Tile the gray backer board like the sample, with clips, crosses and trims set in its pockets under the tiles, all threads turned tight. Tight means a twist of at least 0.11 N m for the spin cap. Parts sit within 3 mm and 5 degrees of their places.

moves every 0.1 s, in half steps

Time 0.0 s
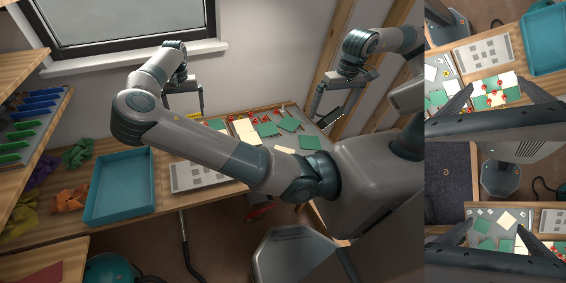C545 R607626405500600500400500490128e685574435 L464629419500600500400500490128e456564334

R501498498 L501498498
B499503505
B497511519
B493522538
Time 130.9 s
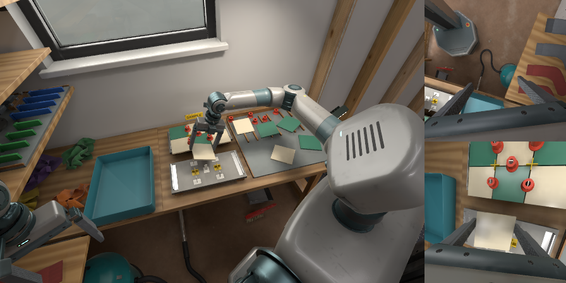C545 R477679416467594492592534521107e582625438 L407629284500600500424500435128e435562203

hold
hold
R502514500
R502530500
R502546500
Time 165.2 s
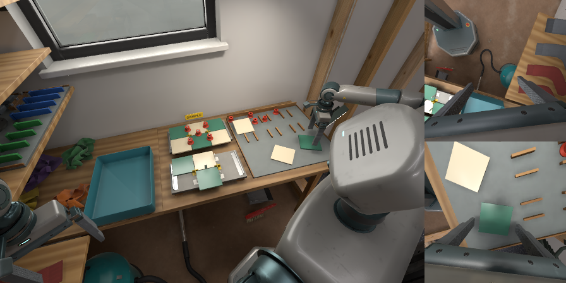C545 R623690442500600500518500598118e692615393 L408629284500600500424500435128e435562204

R500536500
R500550500
R500552500
R500548498
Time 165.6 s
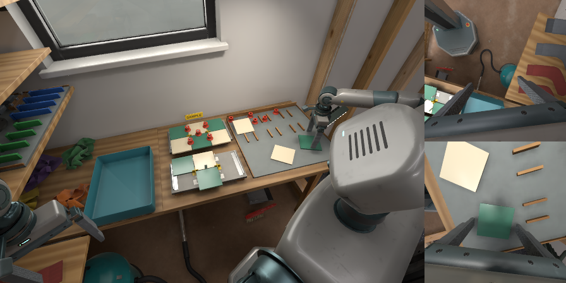C545 R623695442500600500518500598118e691615394 L408629284500600500424500435128e435562204

R501542498
R501528498
hold
hold
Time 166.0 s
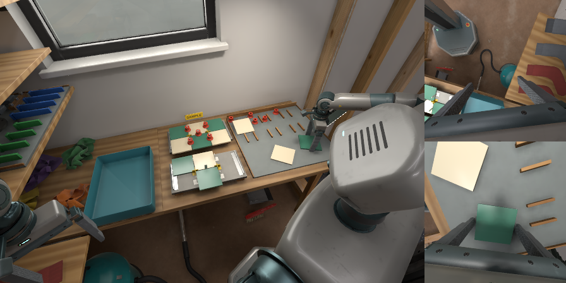C545 R623702442500600500518500598118e691615395 L408629284500600500424500435128e435562204

R500500498502500501460
R500498498500500500460
R500498500500500500460
R500498500500500500490
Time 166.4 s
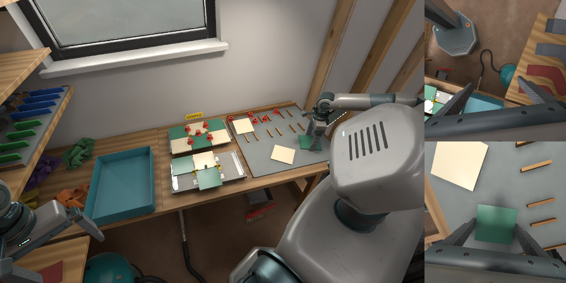C545 R623702442500600500518500598107e691615395 L408629284500600500424500435128e435562204

R500498500500500500490
R501498498500500500490
hold
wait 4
R500472500
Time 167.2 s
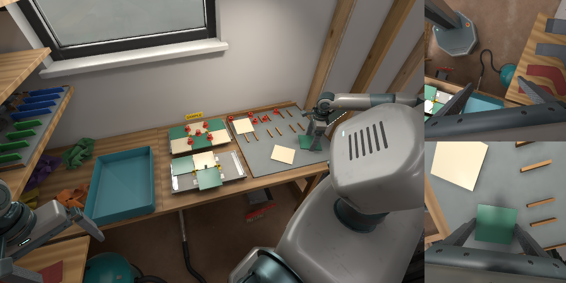C545 R623702442500600500518500598107e691615395 L408629284500600500424500435128e435562204

R500442500
R498404499
R493380496502498500500e505502495
R469380489502496500500e489506515
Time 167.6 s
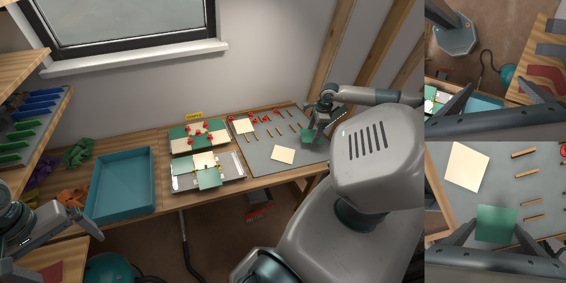C545 R623688442500600500518500598107e692614393 L408629284500600500424500435128e435562204

R437396484501494498500
R403432480499490496500
R381462475499488496500
R368484471501486496500
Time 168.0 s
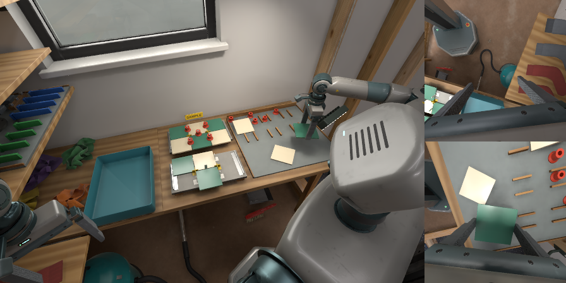C545 R608677439502600500513499599107e685615402 L408629284500600500424500435128e435562204

R363494468501486496500
R363496468501486496500
R363496468499486496500
R361496469499486496500
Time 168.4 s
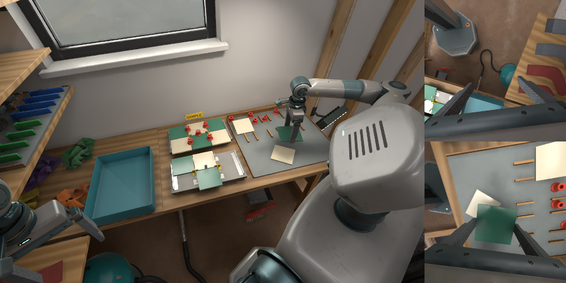C545 R586677434505600501505499600107e668616418 L408629284500600500424500435128e435562204

R361496469501486496500e360500588 Le499500504
R361496469501486496500
R363496468501486496500
R363496468501486496500
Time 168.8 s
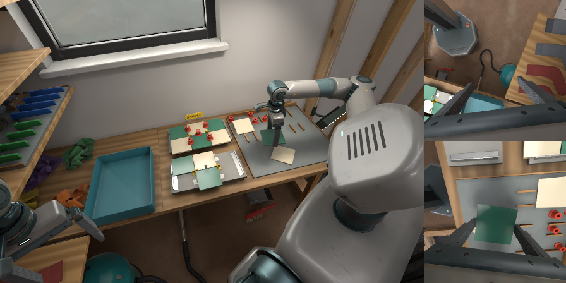C545 R563677429508600502497499600107e645616432 L408629284500600500424500435128e435562204

R363496468501488496500
R364496470499488496500e339498542
R364496470499486496500e343496531
R364496470499486496500e341496521
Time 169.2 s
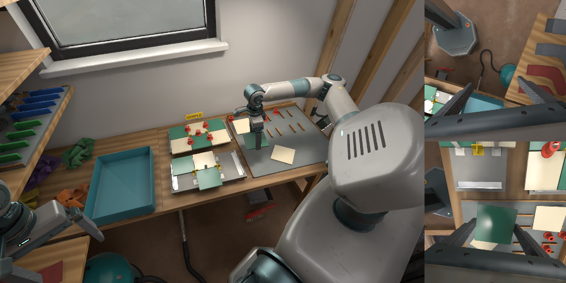C545 R541677425511599502490499600107e620616439 L408629284500600500424500435128e435562204

R363496468501486498500e342496510
R363496468501486498500e346496501
R366496470501486496500e348490492
R372502472499488496500e357476484
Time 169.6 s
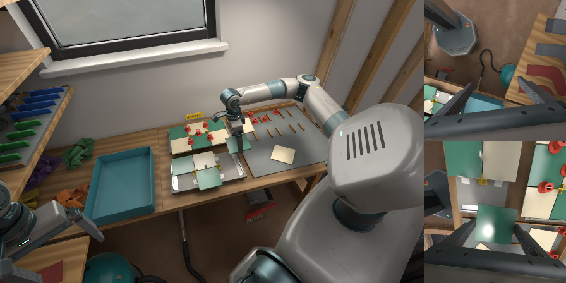C545 R519677420514599503482500598107e595615440 L408629284500600500424500435128e435562204

R387508475499490496500e374474480
R420520482500492500500
R456530490
R485528495
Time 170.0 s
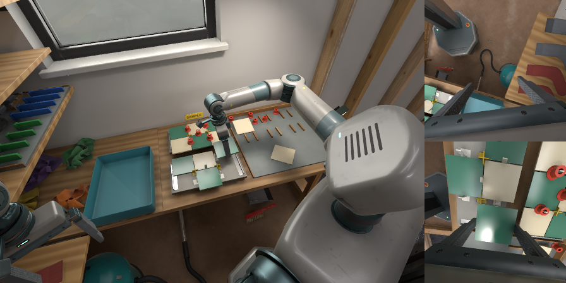C545 R505680417515599503478500598107e578613438 L407629284500600500424500435128e436562203

hold
R500504500500500500500
hold
hold
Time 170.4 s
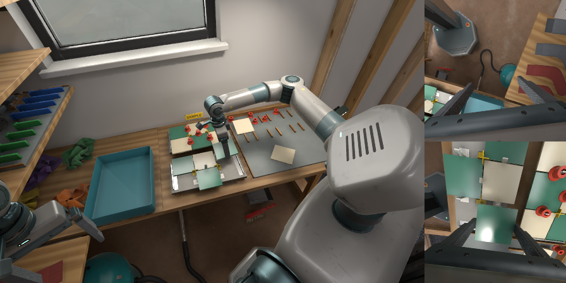C545 R505682417515599503478500598107e577614438 L408629284500600500424500435128e436562203

hold
R504514501
R505532503500500498500
R506548501
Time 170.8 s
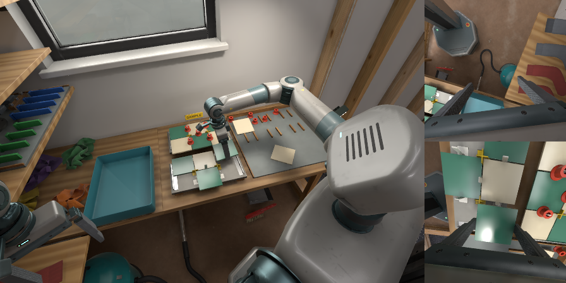C545 R505685417515599503478500598107e577615438 L408629284500600500424500435128e436562203

R504550501
R504544499
R502536500
R500520498
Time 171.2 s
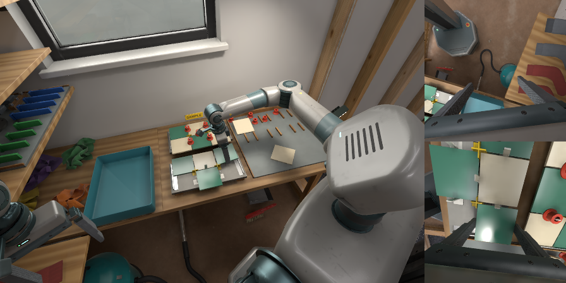C545 R505692418516599503478501598107e577619437 L407629284500600500424500435128e436562203

R498510499500500502500
R498506499498500511500
R500508498496500519500
R501510498493500524500
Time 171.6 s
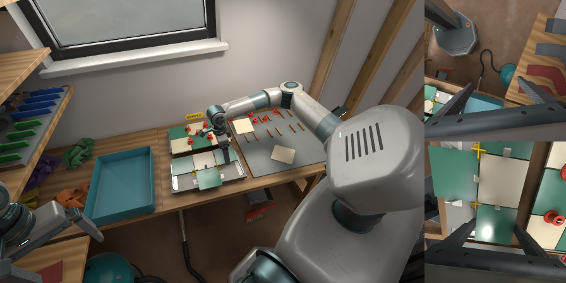C545 R505694417510600502478500598107e579621438 L407629284500600500424500435128e435562203

R503510497493502522500
R503506497495502515500
R503502495
hold
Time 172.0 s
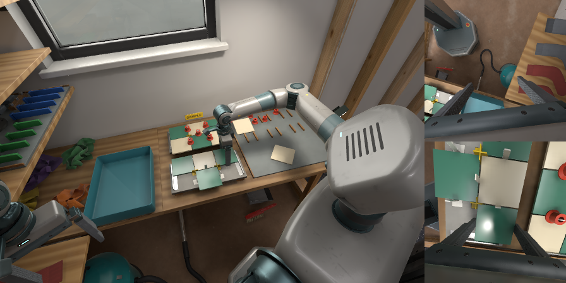C545 R505695417501600499479501598107e586624439 L408629284500600500424500435128e436562203

R501500498
hold
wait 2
R504500499500500500511
hold
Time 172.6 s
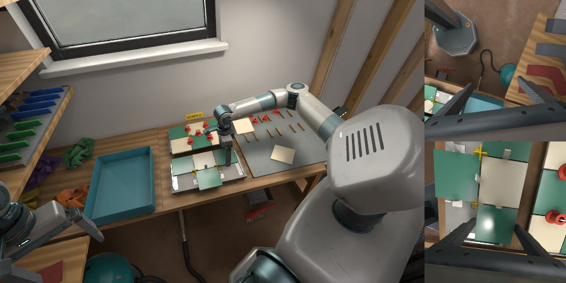C545 R505696417501600500479501598113e586624439 L408629284500600500424500435128e435562204

hold
hold
R502494500
R502472500
R502444500
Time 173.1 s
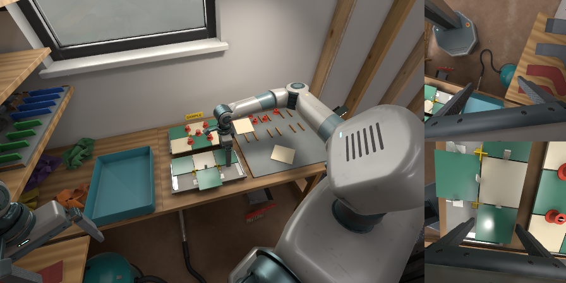C545 R505694417501600500479501598118e586623439 L407629284500600500424500435128e435562203

R504408499500500502500
R513388501500502502500e511436502 Le495498505
R542392504500510502500
R578414508500520502500
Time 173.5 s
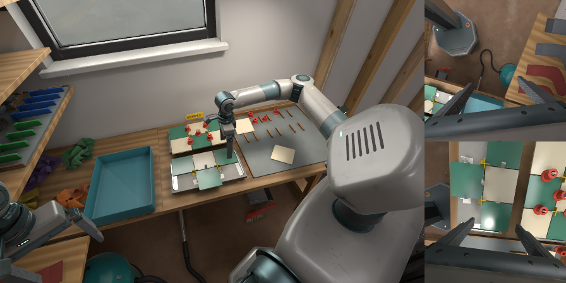C545 R508678417500600500481500598118e589615440 L407629284500600500424500435128e435562203

R611452511500528500500
R630482513500532500500
R641502514500534498500
R643510514500536498500
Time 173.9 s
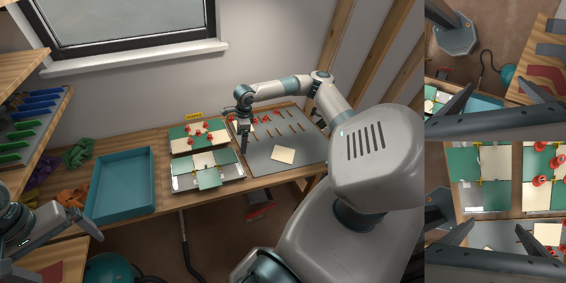C545 R528674419499600500499500600118e607612440 L408629284500600500424500435128e435562203

R643512514500536498500
R642512512500538500500
R643512514500538500500e649502463
R643512514500536500500
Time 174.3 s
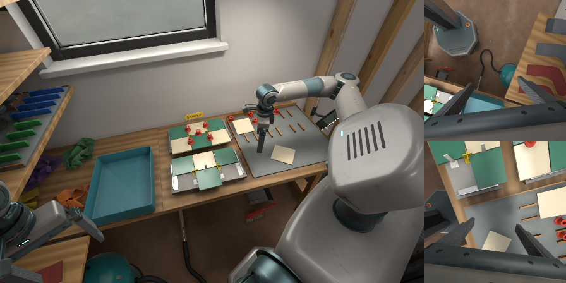C545 R548676421499600501517500599118e632614437 L408629284500600500424500435128e435562203

R641512514500536498500
R636518511498534499500
R618538511500532498500
R594556509500524500500
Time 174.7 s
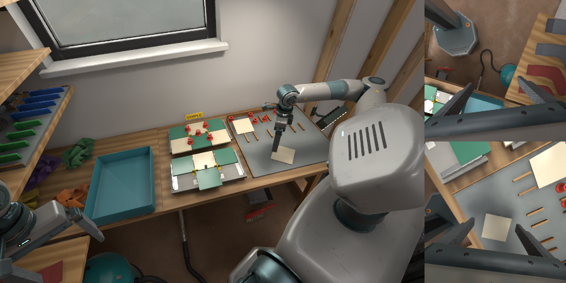C545 R572680424499600500538500593118e655615427 L408629284500600500424500435128e435562204

R561564504500516500500
R531558501
R512538499
hold
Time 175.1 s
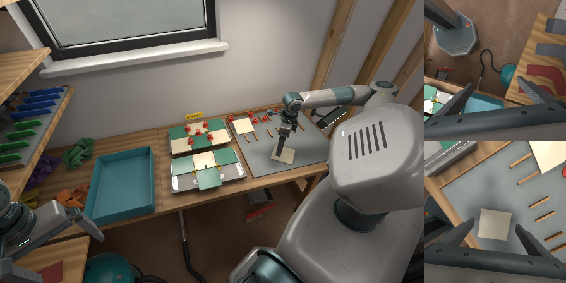C545 R577689424499600500542500591118e662618423 L408629284500600500424500435128e435562204

hold
hold
hold
R518502490
R533508482
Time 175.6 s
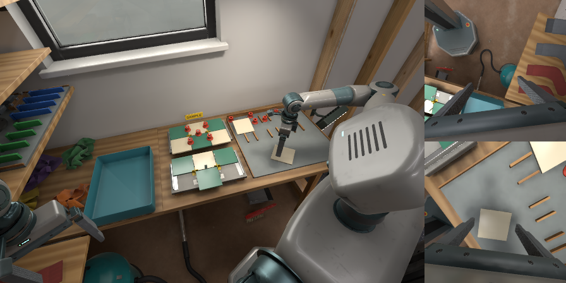C545 R577690424500600500542500591118e663618422 L408629284500600500424500435128e435562204

R535522482
R523534486
R511546493
R504550499
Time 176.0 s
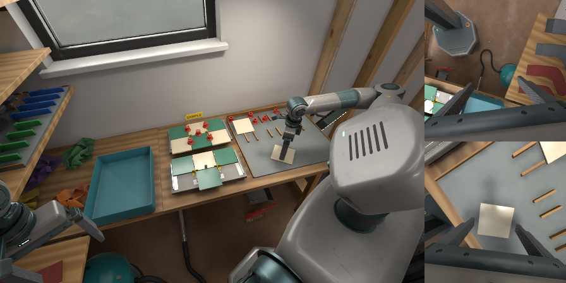C545 R582694422499600500542500591118e667619420 L408629284500600500424500435128e435562204

R502548500
R502540500
R501528498
hold
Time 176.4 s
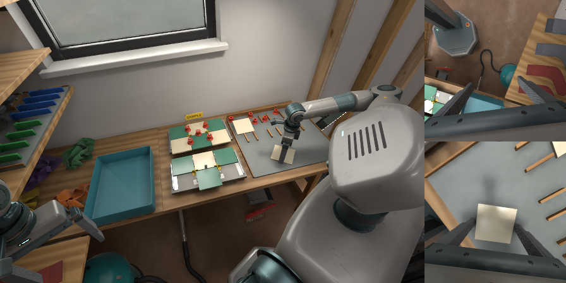C545 R582702422500600500542500591118e666621420 L408629284500600500424500435128e435562204

hold
R500500500500500500460
R500498500500500500460
R500498500500500500460
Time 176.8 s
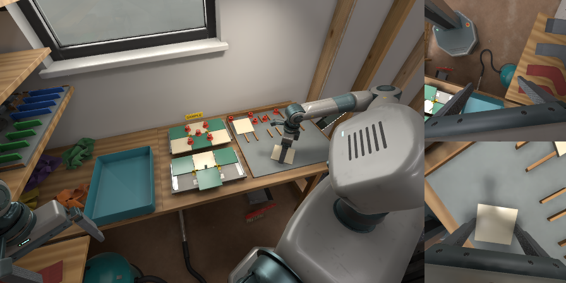C545 R582702422500600500542500591107e666621420 L408629284500600500424500435128e435562204

R500498498500500500490
R501498498500500500490
R501498498500500500490
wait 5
R500468500
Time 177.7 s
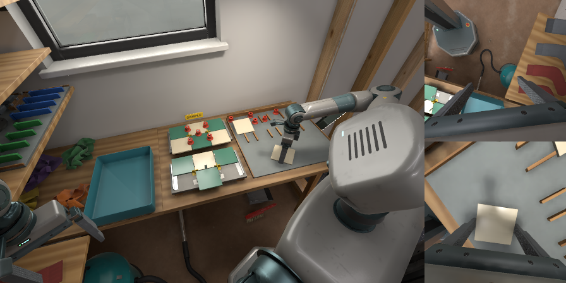C545 R582702422500600500542500591107e666621420 L408629284500600500424500435128e435562204

R500436500
R498396499
R490374494500498500500
R460380481500494500500e459468528 Le499498504
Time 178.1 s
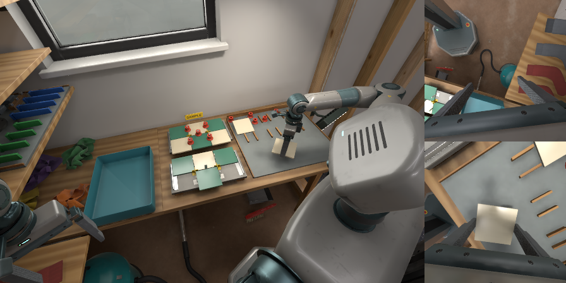C545 R581687422499600500542500591107e667618420 L408629284500600500424500435128e435562204

R425402468500488502500
R391440456500482502500
R371468450499480504500
R362488444499478504500
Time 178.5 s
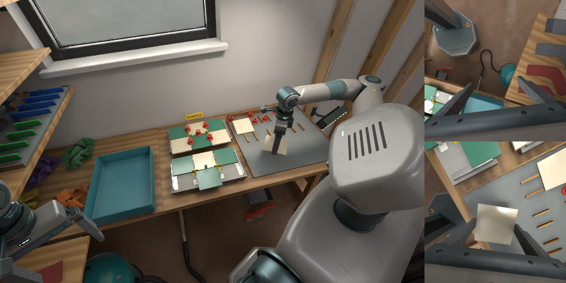C545 R564677415498600500534501594107e652615429 L408629284500600500424500435128e435562204

R357494443499478506500e342492562
R357496441499478506500
R357496443499478506500
R359496443499478506500
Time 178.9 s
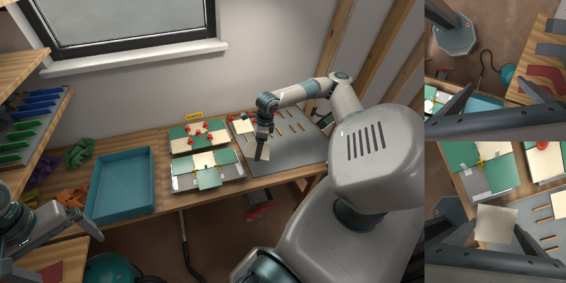C545 R541677406496600499522502598107e625614438 L408629284500600500424500435128e435562204

R359496443499478506500
R359496443500478508500e342498508
R357496443500478508500
R359496443500478508500
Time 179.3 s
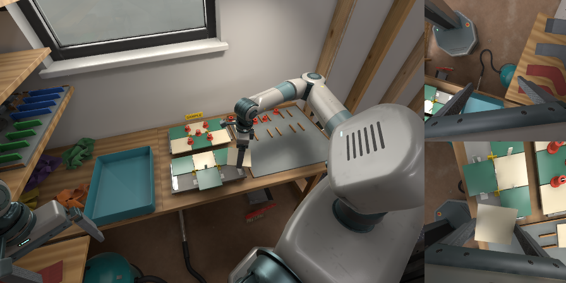C545 R518677397493600498509502600107e599614441 L408629284500600500424500435128e435562204

R359496443499478506500
R360496445501480506500
R358496445502480508500
R358496445502478508500e363500460
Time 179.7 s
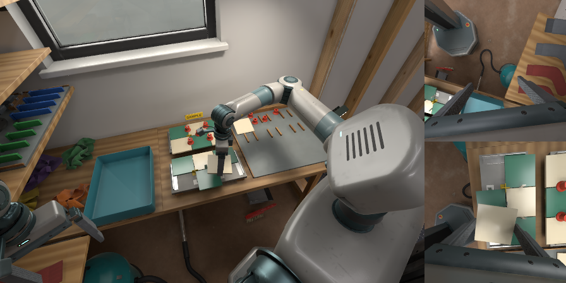C545 R498677390491600498499502600107e575614437 L407629284500600500424500435128e435562203

R360496445502478508500e370498453
R360496445502478508500e373496448
R362498446502480508500
R365498450502480508500
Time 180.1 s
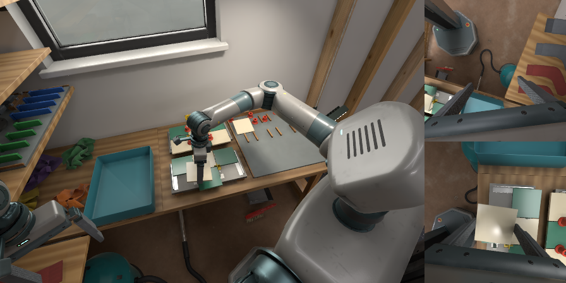C545 R472676379488599497486501599107e554614429 L407629284500600500424500435128e435561203

R378508453502482508500
R412522467501486506500
R448532481
R480528494
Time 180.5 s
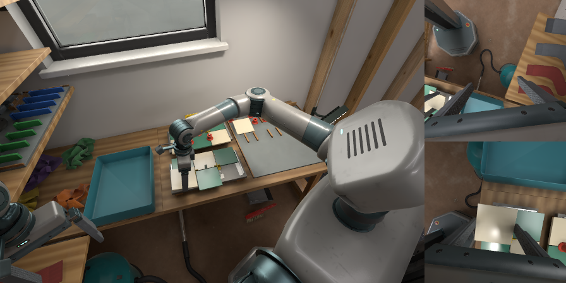C545 R457680374486599497478500598107e540616420 L407629284500600500424500435128e435561203

hold
hold
hold
hold
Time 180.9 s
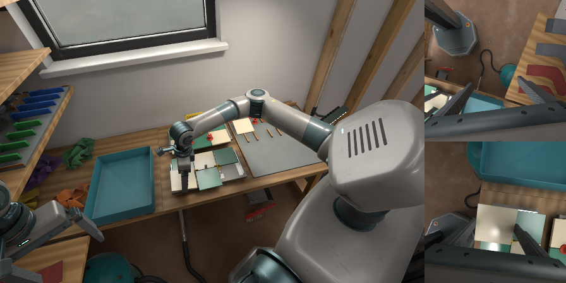C545 R457682374485599497478500598107e540617420 L408629284500600500424500435128e435561203

hold
hold
R506496501
hold
R506496501
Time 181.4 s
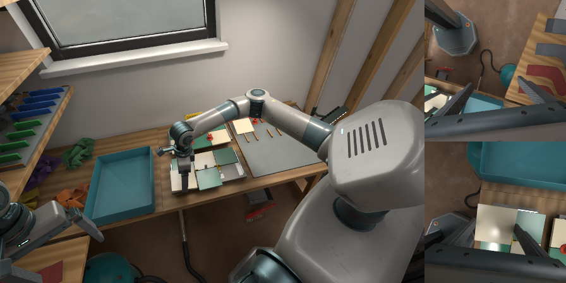C545 R457682374485599497478500598107e540617420 L407629284500600500424500435128e435561203

hold
hold
hold
R502514501
R502532501
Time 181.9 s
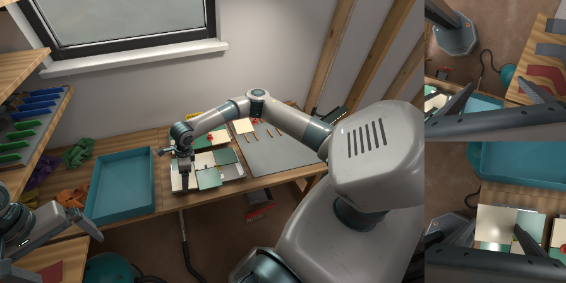C545 R457683374485599497478500598107e540617420 L407629284500600500424500435128e435561203

R502548501
R502550500
R502544500
R504534499
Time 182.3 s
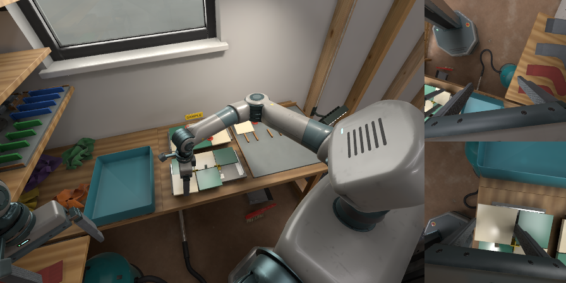C545 R457691374486599496478500598107e540622420 L407629284500600500424500435128e435561203

R506520501
R508510500
R508506500502500491500
R506508501504500483500
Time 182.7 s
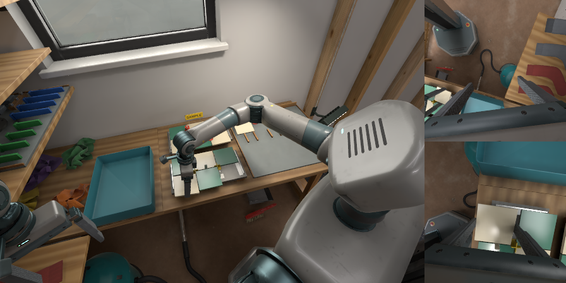C545 R458693374486599497478500598107e540624420 L408629284500600500424500435128e435561203

R504510499507500476500
R502510500507500476500
R500504500
R498500499
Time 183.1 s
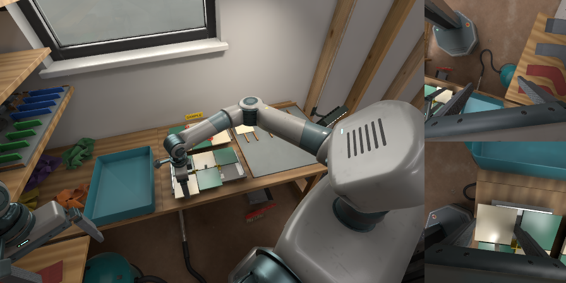C545 R458695374499600500478500598107e534623415 L407629284500600500424500435128e435561203

R498498499
R500500500
hold
hold
R502500500500500500510
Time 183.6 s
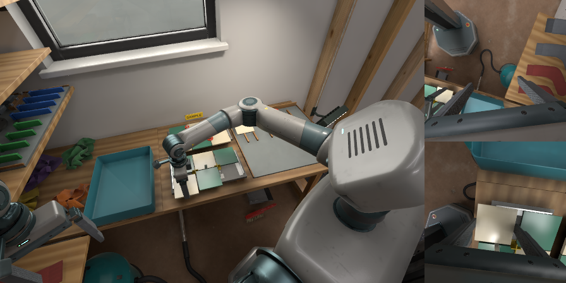C545 R457696374500600500478500598107e533623414 L408629284500600500424500435128e435561203

R502500500500500500504
hold
R504494499506500501500
R504490499513500503500
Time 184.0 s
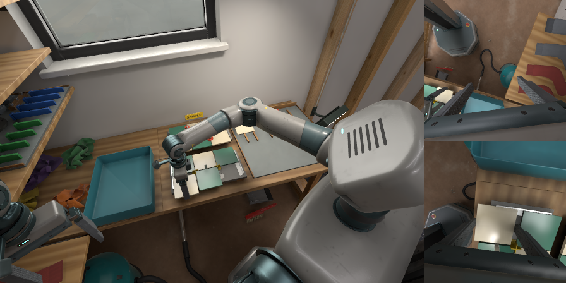C545 R457696374500600501478499598111e533623414 L407629284500600500424500435128e435561203

R504486499517500504500
R504486501515500505500
R502490510511500502500
R501494520
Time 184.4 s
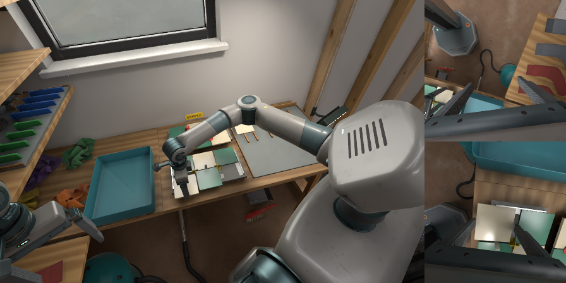C545 R458694375498600509478490597111e531620413 L408629284500600500424500435128e435561203

R500498525
R501498522
R501498514
hold
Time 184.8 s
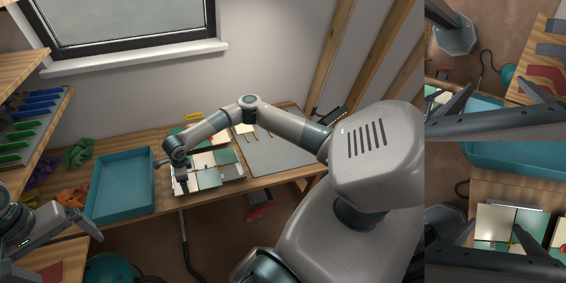C545 R457694378498600510478490597111e532620414 L407629284500600500424500435128e435561203

R502488500
R503476495
R503454495
R503440495
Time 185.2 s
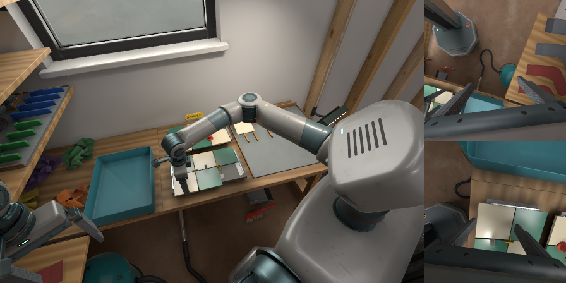C545 R457690378498599510478490597111e532618414 L407629284500600500424500435128e435561203

R503436497
R504444499
R504464499
hold
